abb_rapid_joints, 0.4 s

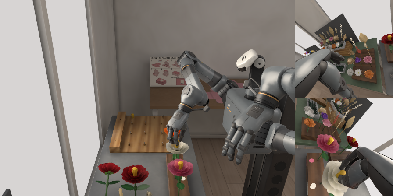R joints 119 45 -87 123 83 -54 70, 429 150 268, 0 0 -100, 74 68 0, 14, tips 16 30 123, 25 60 125, 6 61 124, -14 43 56. L joints 106 136 -58 103 -84 107 -155, 300 478 472, 0 0 -100, -82 -58 -1, 96, tips 17 13 122, 29 -106 123, 6 -107 125, -18 -107 121. Torso joints 583. Base. Camera 594 1067 910, -3 -91 -42, -100 4 -1
T_ROB_R: MoveAbsJ [119.4,45.1,-87.2,122.9,82.5,-54.5,70.2], vmax, fine, tool0;
T_ROB_R: g_MoveTo 14.0;
T_ROB_R: Set_thumb [16.2,29.8,123.2];
T_ROB_R: Set_index [24.6,59.8,124.7];
T_ROB_R: Set_middle [5.6,60.8,124.3];
T_ROB_R: Set_ring [-13.6,43.1,56.1];
T_ROB_L: MoveAbsJ [106.2,135.5,-57.6,103.3,-84.4,106.8,-154.8], vmax, fine, tool0;
T_ROB_L: g_MoveTo 96.0;
T_ROB_L: Set_thumb [16.9,12.6,122.0];
T_ROB_L: Set_index [29.1,-106.0,123.5];
T_ROB_L: Set_middle [5.6,-106.9,124.6];
T_ROB_L: Set_ring [-18.0,-107.0,121.0];
Set_torso [583.4];
Set_base [0.0,0.0,0.0];

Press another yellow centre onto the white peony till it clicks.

T_ROB_R: MoveAbsJ [119.1,44.5,-87.4,122.5,82.0,-54.3,70.4], vmax, fine, tool0;
T_ROB_R: g_MoveTo 0.0;
T_ROB_R: Set_thumb [18.3,43.7,119.3];
T_ROB_R: Set_index [24.2,52.4,122.3];
T_ROB_R: Set_middle [5.6,55.7,122.7];
T_ROB_R: Set_ring [-13.4,43.2,56.1];
